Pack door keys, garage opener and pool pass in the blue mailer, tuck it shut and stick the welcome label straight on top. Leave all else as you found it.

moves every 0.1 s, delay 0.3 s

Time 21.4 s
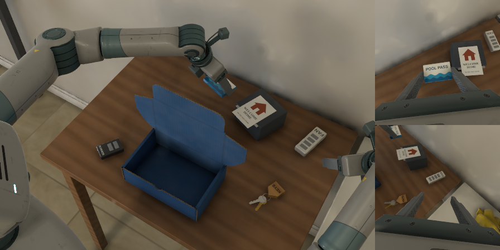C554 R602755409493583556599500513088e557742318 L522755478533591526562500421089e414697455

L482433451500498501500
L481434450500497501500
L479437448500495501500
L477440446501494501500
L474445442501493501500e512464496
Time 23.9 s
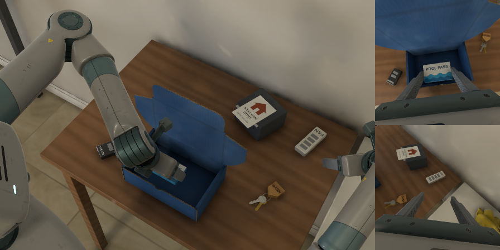C554 R602755409493583556599500513088e556742318 L485761405521592535585500448089e426685452

hold
L498499501
hold
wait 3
L499512500
L500526501
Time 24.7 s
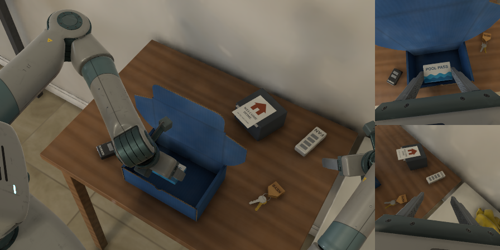C554 R602755409493583556599500513088e556742318 L484761406521592534585500448089e426685453

L499540502e497528498
L499546502e497531497
L499544500500500499500e497530496
L499539499e497528496
L499530499e497521497
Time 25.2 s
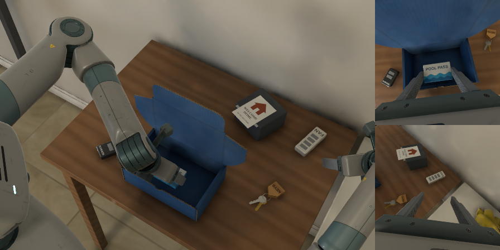C554 R602755409493583556599500513088e556742318 L485772406521592535585501448089e425692452

L499523499
L498513500
L499506500500500500510
hold
hold
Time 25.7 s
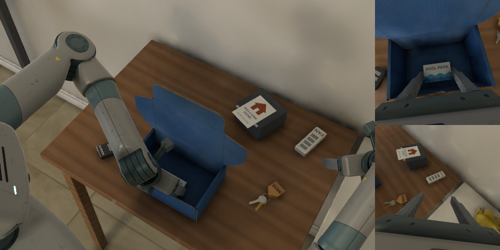C554 R602755409493583556599500513088e557742318 L485784406521591534585500448089e425701450

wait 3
L498487499
L498472499
L499451500e502468505
L501438499e505455505
L512435494501501502500
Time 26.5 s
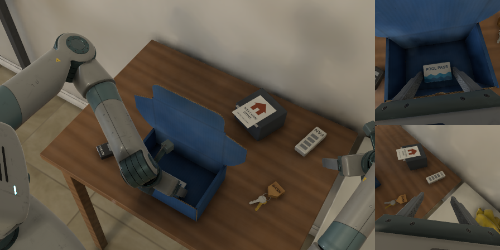C554 R602755409493583556599500513088e557742318 L485783406521592534585500448099e425700451

L524439487501502505500
L539447475501505504500
L546453466500507501500
Re500499503 L543462462499509498500e539476477
L534470465499509496500e531482479
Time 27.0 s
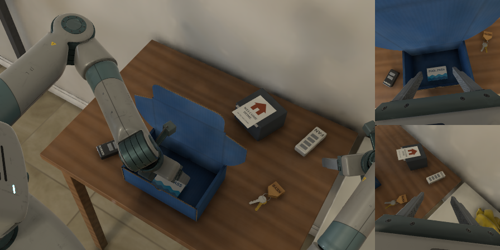C554 R602755409493583556599500513088e556742318 L489760404519592535585503447099e433682449

L520481476
hold
hold
hold
hold
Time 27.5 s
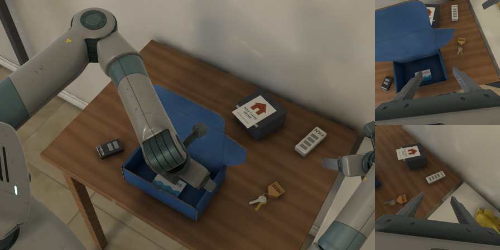C554 R603755409493583556599500513088e556742318 L504747392524592532579501438099e445675442

R499497499 L499498500
R499493499e501493501 L499493500e498495501
R499486500e501486501 L499487500e498488501
R498478500e501478501 L498479500e498480501
R498471500e501473502 L498473499e498475501
R498466499e502469503 L498466499e498471501
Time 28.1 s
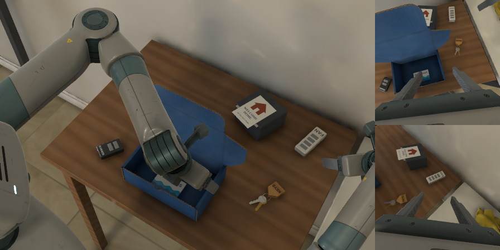C554 R603755409493583556599500513088e556742318 L505746391525591532578500438099e446674442

R498465500e502468503 L498465499e498470501
R498467500e501469502 L499468500e498471501
R498470500e501470502 L499471500e498473501
R499471500e500471502 L499472500e498474501
R499472500e500471502 L498472500e498473501
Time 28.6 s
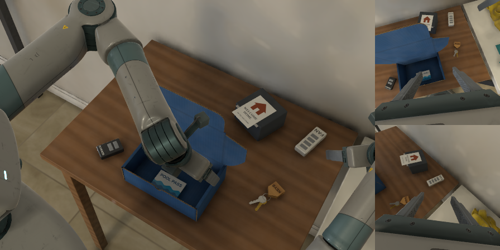C554 R602743409493583556599500513088e557729318 L505733391525591532578500438099e446661442

R499471500e500471502 L498472500e498473501
R498471499e500471501 L498472500e498473501
R498470499e500471501 L499471499e498473501
R498472499e500471501 L499472499e499474501
R498471500e500470502 L499471499e499473501
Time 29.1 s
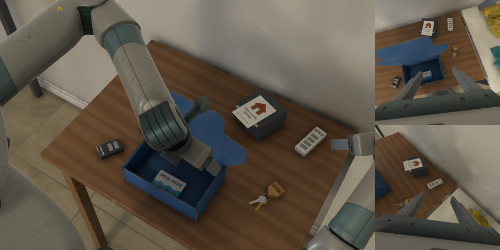C554 R603732409493583556599500513088e557720318 L505723391525591532578500438099e446652442

R498471500e500470502 L498471500e498473501
R498470500e501470502 L498471500e498473501
R498474500e500472501 L498474500e498475501
R499479500e499475501 L498480500e499479501
R499487500 L499488500
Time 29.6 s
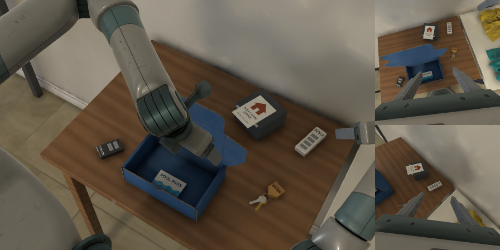C554 R602719409493583556599500513088e557706318 L505710391525591532578500438099e446638442

hold
hold
hold
L498498499
hold
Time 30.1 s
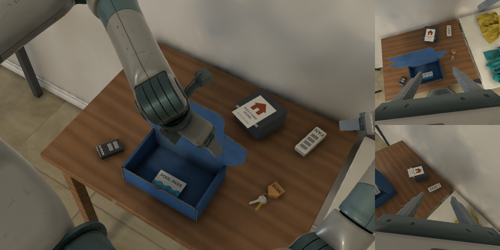C554 R602713409493583556599500513088e556700318 L505704391525591532578500438099e446632442

R498498499
B499501501
B492508505
B481519513
B469530521
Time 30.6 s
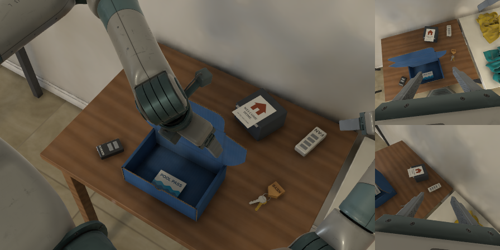C554 R603713409493583556599500513088e556700318 L505704391525591532578500438099e446632442

L490496500 B462537526
B460540527
L497498499500501499500 B464536524
B473528519
B485515511
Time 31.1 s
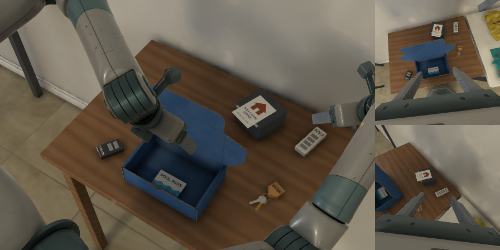C554 R577713418489583555598500519088e534700324 L481704393523591533582500443099e415632440

hold
hold
hold
hold
hold
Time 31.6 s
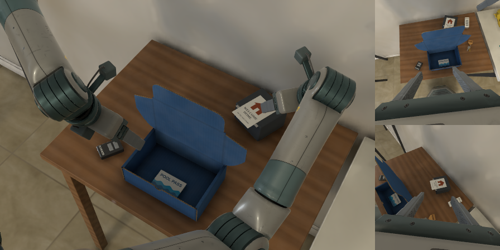C554 R558713423487583554597500524088e523700327 L464704394522591534584500446099e400633438

hold
hold
hold
hold
hold
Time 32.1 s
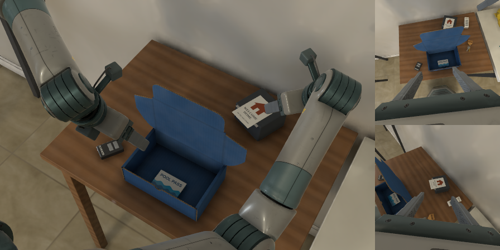C554 R559713423487583555597500524088e523700327 L464704394522591534584500446099e400632438

hold
hold
hold
Re505496497
Re514492488
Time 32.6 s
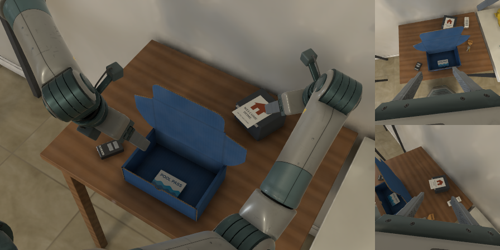C554 R559713423487583555597500524088e523700327 L464704394522591534584500446099e400632438

Re522487480
Re527482475
Re527479475
Re526477476
Re525475478
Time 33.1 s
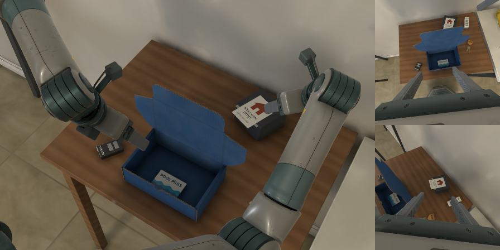C554 R559713423487583554597500524088e527698324 L464704394522591534584500446099e400632438

Re524474480
Re523472481
Re521471483
Re520470485
Re518469487
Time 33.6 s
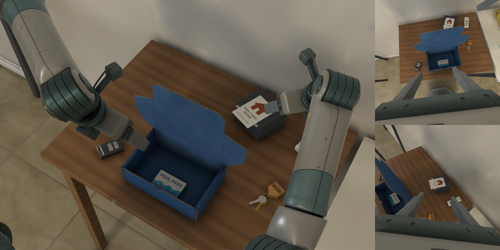C554 R559713423487583554597500524088e540687311 L464704394522591534584500446099e400632438

Re517469489
Re515469491
Re514469493
Re512469495
Re511468496
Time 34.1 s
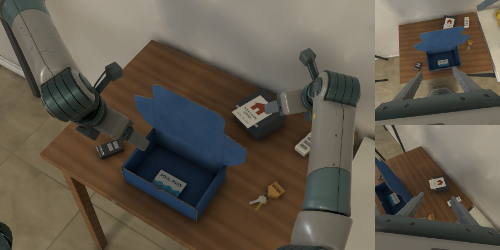C554 R559713423487583554597500524088e546677306 L464704394522591534584500446099e400632438

Re509470497
Re508470498
Re507470501
Re506470502
Re505470504
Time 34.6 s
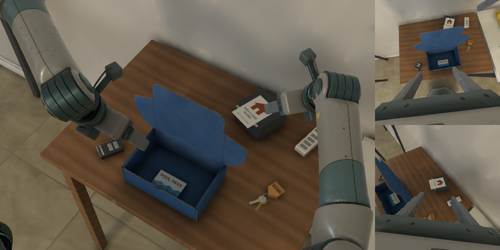C554 R559713423487583555597500524088e552664302 L464704394522591534584500446099e400632438

Re504471503
Re503471505
Re502472506
Re501475507
hold
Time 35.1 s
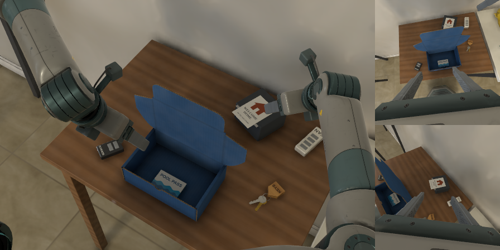C554 R559713423487583555597500524088e555649302 L464704394522591534584500446099e400632438

hold
hold
hold
R502508489508497503500 L494515507498503500500
R506518479515494505500 L489530515496506500477
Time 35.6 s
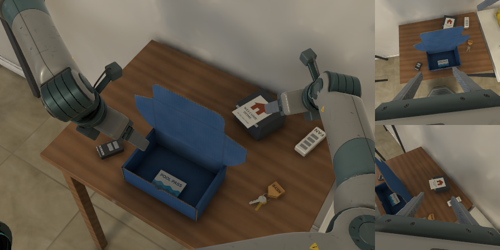C554 R559713423487583555597500524088e555642302 L464704394522591534584500446099e400632438

R511527469522493507500e501540451 L483542523495508499500
R511527468525494507500 L482543524495509499500
R511526468526496506491 L481542525495509499500
R509527469525499505500e490546458 L480541525496508499500e452525515
R508527470525503503500e488543461 L480541526496507499500e453522512
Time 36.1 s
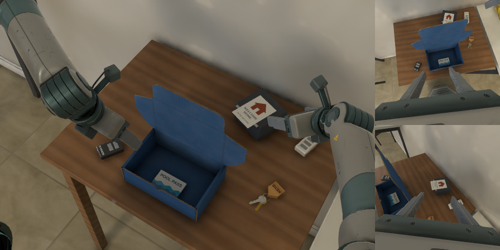C554 R562721415477569568595501531088e556652289 L461715400525593528580497440076e388640444

R506528471524506503500e485543465 L480539526497507499500
R506526474521510501500e483542467 L480537524497506499500
R504524478517513500500e481541470 L482533522498506499500
R502522482514515499500e479542472 L483531520499505499500
R500522483512516499500 L483530521500505499500
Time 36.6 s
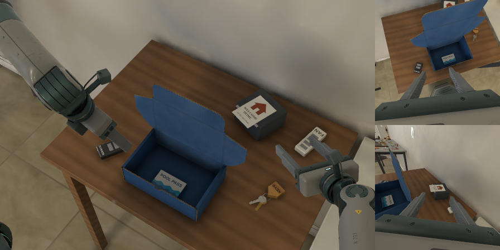C554 R566732403476541588596497527079e551670272 L453732410528594520573493432076e369650449

R499523485510519498500 L481532522500506499500
R499524486507522497500 L480535524501507498500
R499524486505525497500 L478538525502509498500
R498526487501528497500 L475544528504511497500e464516498
R497528487498532497500 L472549531507515496500e463518496
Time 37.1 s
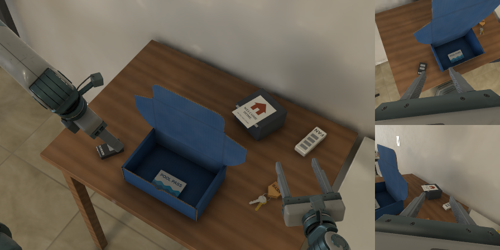C554 R567742397500526597600493502079e540688259 L446746419531594517567491426076e355656449

R496530488492535497500 L472551530510517496500e464521494
R494531489487537499500 L473547525512518495500e467521493
R493529492481535503500e432558536 L481533517510515496500e477517494
R491528496477532507500 L488518508
R489526501474524513500 L496506503
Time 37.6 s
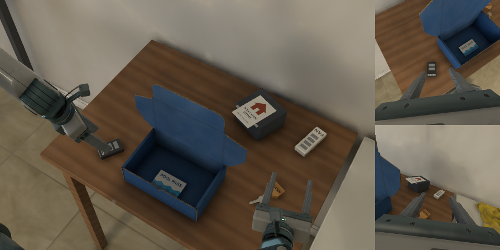C554 R566754392542530586591487460079e512718254 L436766431539590519550496413076e340664448

R488524506473517519500
R488521510474506525500
R487518512477496529500
R489513511482489528500
R491508509487486525500
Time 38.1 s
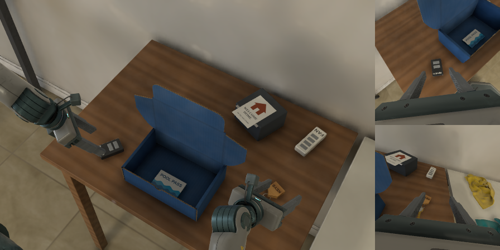C554 R562766392556565552577484438079e504728274 L433770434542588520542500409076e337667446

R494503506493488518500
hold
R498499501
hold
hold
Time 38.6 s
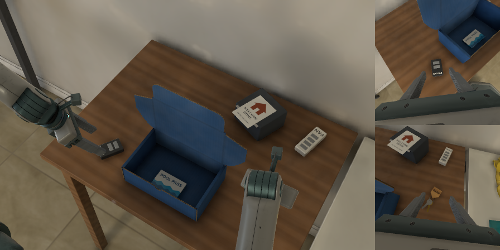C554 R559771396525586544588499452079e517719284 L433770434542588520543500410076e337667446

hold
hold
L500500499
hold
hold
L500499500
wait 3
R502511506 L505512504
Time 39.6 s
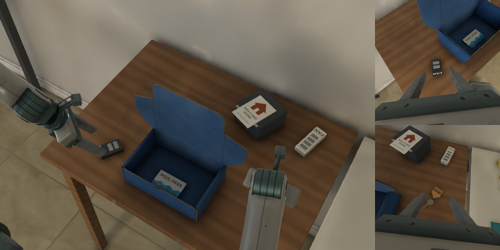C554 R559771396524587544588500453079e518718285 L433771433542588520543500410076e337667446

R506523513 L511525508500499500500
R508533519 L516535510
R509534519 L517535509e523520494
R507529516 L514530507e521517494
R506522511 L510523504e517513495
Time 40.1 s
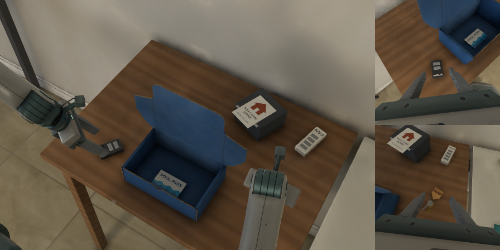C554 R560775398524587544588500453079e517719287 L435775435542588520543500410076e339669446

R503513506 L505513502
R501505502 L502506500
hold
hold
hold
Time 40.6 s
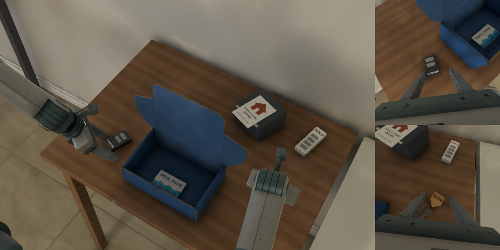C554 R563786404523587544588500453079e515720295 L441786438542589520543500410076e346676444

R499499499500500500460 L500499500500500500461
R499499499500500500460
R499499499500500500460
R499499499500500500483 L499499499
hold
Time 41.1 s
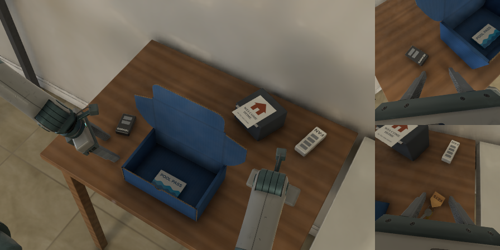C554 R563786404524587544588500453048e514720295 L441786438542588520543500410043e347676444

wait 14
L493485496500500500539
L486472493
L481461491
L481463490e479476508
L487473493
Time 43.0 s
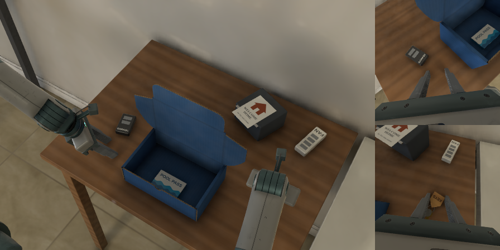C554 R563786404523587544588500453047e514720295 L440784438542588520543500410063e346676444

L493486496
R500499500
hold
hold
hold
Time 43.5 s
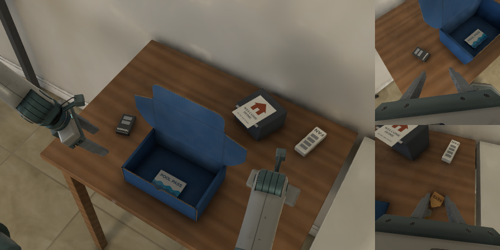C554 R563786404523587544588500453047e514720295 L434773435542588520543500410076e338668446

L502501503502493497500
L506503506504485494500
L510505511507476492500
L513504515509470491500e512544482
L515502519510466493500e526543482
L516500522510464494500e536538482
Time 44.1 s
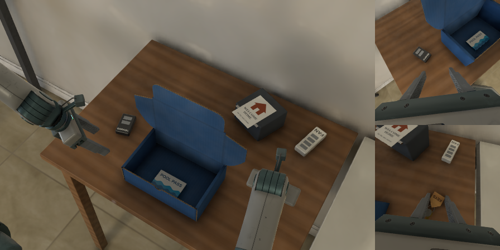C554 R563786404523587544588500453047e515720296 L435773436543587524549500413076e338671445

L518496523508464496500
L519493524505464497500
L518491522502468497500
L515492517500474497500
L509494510499484497500
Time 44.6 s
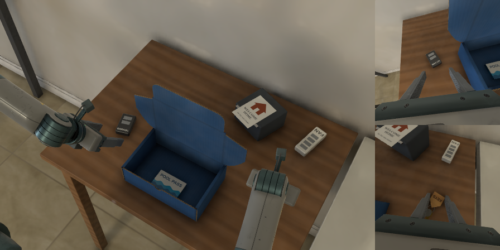C554 R563786404523587544588500453047e515720296 L442774445530578554586503448076e351690437

hold
hold
hold
L499499500500500500500
hold
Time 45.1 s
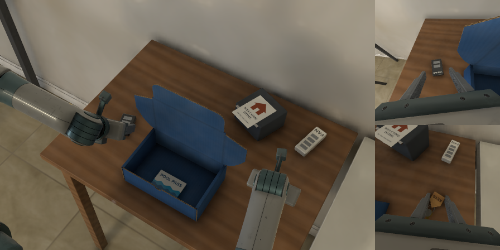C554 R563786404523587544588500453047e515720296 L447772450516578561597500475076e359693434

hold
L501510509e504499500
L503521518500501500500e505502498
L504529525e507504496
L505530525e507507494
L505525520e508507494
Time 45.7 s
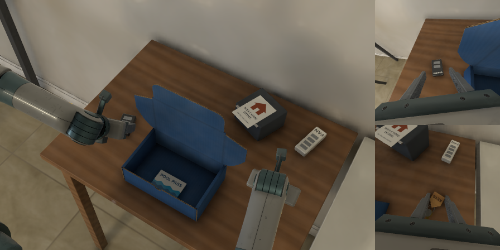C554 R563786404523587544588500453047e514720296 L447774452515578561597500475076e360693434

L504520516e507506495
L502512509
L500505504500501500500
L499501500
hold
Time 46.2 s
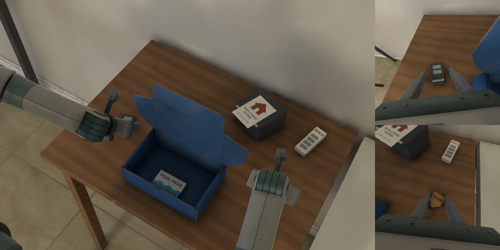C554 R563786404523587544588500453047e515720295 L450785461516578561597500474076e363696432

hold
L499499499500500499461
hold
hold
hold
